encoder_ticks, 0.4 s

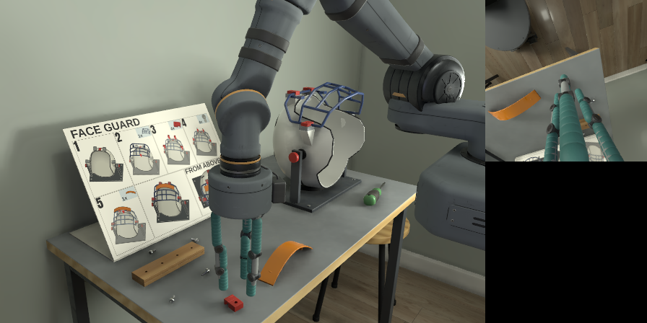R joints 0 -64 44 113 -8 27 -145, 377 310 62, 1 0 -100, -39 92 0, 40. Torso joints 718. Camera -15 760 472, 62 -72 -31, -76 -65 0
2054,1323,2548,3331,1959,2352,394,40,718

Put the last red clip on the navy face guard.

2057,1321,2560,3330,1969,2336,384,40,718
